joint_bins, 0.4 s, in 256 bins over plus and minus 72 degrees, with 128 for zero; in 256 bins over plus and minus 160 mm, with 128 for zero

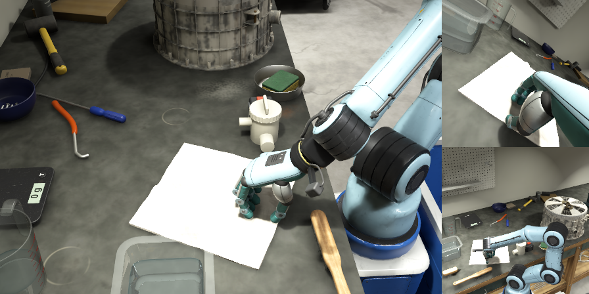R joints -36 -56 49 129 -46 46 87, 533 88 19, 0 0 -100, 93 -37 0, 35, tips 18 32 147, 25 83 149, 5 85 149, -15 79 145, -33 82 130. Camera 641 765 781, -3 -76 -65, -100 5 -1

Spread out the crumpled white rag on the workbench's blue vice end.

130 130 121 125 133 132 119 77 128 127 129 128 128 128 128 127 128 128 127 128 128 127 127
